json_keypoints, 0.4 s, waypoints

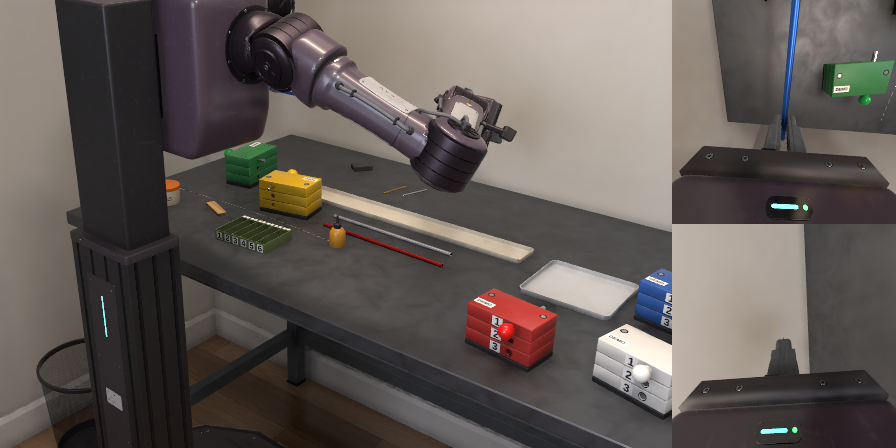R 620 -302 983, 88 6 -47, -48 3 -88, 0. L 606 324 990, 0 0 -100, -100 -3 0, 7. Base. Camera -856 -1112 1502, 70 59 -40, 65 -76 1
{"right": {"points": [514.8, -309.2, 1040.0, 625.0, -302.2, 992.0, 615.5, -301.6, 974.4]}, "left": {"points": [606.3, 323.5, 1109.9, 592.5, 323.6, 989.9, 620.0, 324.4, 989.9]}, "base": [0.0, 0.0, 0.000]}

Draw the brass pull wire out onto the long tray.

{"right": {"points": [530.7, -404.8, 1056.9, 631.2, -392.5, 991.7, 618.8, -391.0, 976.0]}, "left": {"points": [606.1, 323.3, 1110.0, 596.2, 323.4, 990.0, 616.2, 324.0, 990.0]}, "base": [-0.1, 0.0, 0.000]}
